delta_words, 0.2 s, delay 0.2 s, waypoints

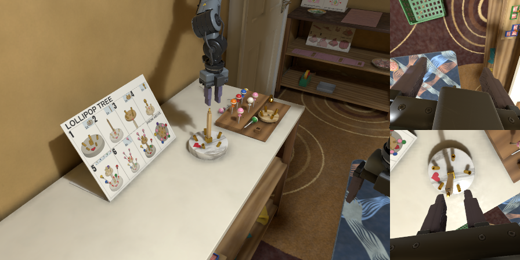R 70 593 1048, 0 100 0, 87 0 50, 32. L 376 506 445, 0 100 0, -68 0 73, 94. Base. Camera 814, 0 57 82, 100 -1 0

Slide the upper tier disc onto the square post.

R right 76 down 16 away 47 cw 4 close 3 L right 0 B500500501
